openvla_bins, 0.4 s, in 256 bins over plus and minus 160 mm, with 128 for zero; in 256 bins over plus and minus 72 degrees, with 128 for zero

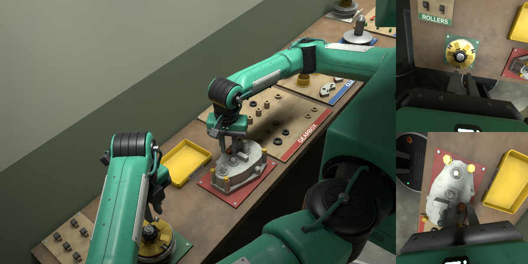R 93 50 1127, 10 73 67, -97 -8 23, 24. L -104 187 863, 10 73 67, 66 -56 50, 19. Base. Camera 880, -10 -73 -67

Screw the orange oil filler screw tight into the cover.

127 128 126 119 66 71 55 128 128 128 128 128 128 43 128 128 128
